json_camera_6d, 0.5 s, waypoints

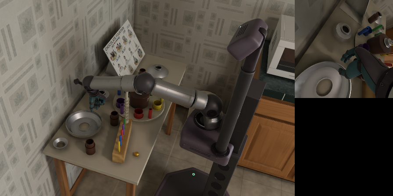R -315 60 1883, -21 88 43, 42 -32 85, 26, tips 15 27 124, 23 67 125, 7 68 125, -10 40 66, -22 39 60. Base. Camera 1398, 7 -74 -67
{"arm": {"position": [-0.315, 0.060, 1.883], "rotation": [-0.886, -0.354, 0.301, 0.416, -0.316, 0.853], "gripper": 0.026, "thumb": [0.015, 0.027, 0.124], "index": [0.023, 0.067, 0.125], "middle": [0.007, 0.068, 0.125], "ring": [-0.010, 0.040, 0.066], "little": [-0.022, 0.039, 0.060]}, "base": [0.000, 0.000, 0.000]}

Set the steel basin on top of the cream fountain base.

{"arm": {"position": [-0.316, 0.080, 1.904], "rotation": [-0.886, -0.353, 0.301, 0.416, -0.316, 0.853], "gripper": 0.026, "thumb": [0.015, 0.027, 0.124], "index": [0.023, 0.067, 0.125], "middle": [0.007, 0.068, 0.125], "ring": [-0.010, 0.040, 0.066], "little": [-0.021, 0.039, 0.060]}, "base": [0.000, 0.000, 0.000]}
